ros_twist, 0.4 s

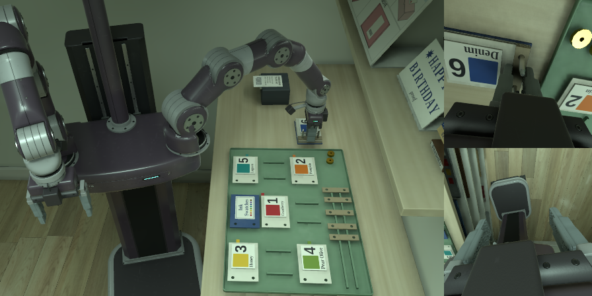R 326 -123 309, 0 0 -100, 0 -100 0, 94. L -98 640 31, 0 -1 -100, 98 -21 0, 19. Base. Camera 1040 133 1122, -72 12 -69, 18 98 -3

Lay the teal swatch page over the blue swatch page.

right_twist: {linear: {x: 0.000, y: 0.000, z: 0.000}, angular: {x: 0.00, y: 0.00, z: 0.00}}
right_gripper: {position: 0.094}
left_twist: {linear: {x: -0.001, y: 0.000, z: 0.002}, angular: {x: 0.00, y: 0.00, z: 0.00}}
left_gripper: {position: 0.034}
cmd_vel: {linear: {x: 0.000, y: 0.000}, angular: {z: 0.000}}
